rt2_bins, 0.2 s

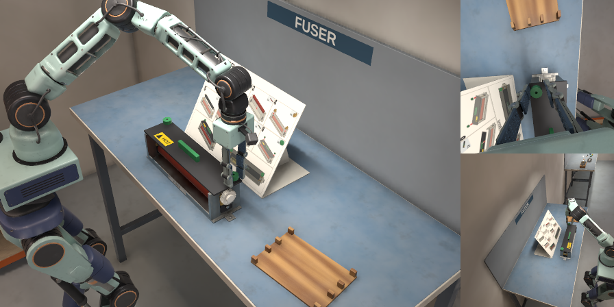R 417 -398 130, -1 -1 -100, -98 -20 1, 36. Base. Camera -201 -1254 1013, 46 65 -61, 81 -59 -2

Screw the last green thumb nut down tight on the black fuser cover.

0 128 128 128 129 129 209 190 128 128 128
